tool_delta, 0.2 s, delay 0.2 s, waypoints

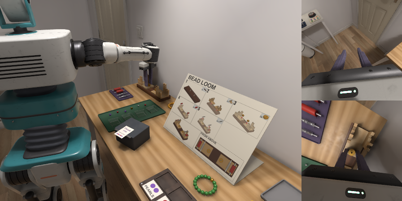R -29 533 1257, 0 100 0, 66 0 75, 35. L -829 272 1090, -2 71 70, 100 0 4, 46. Camera 586, -1 47 88, 100 2 0

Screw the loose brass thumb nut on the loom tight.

R499500499500501398500 L500500500
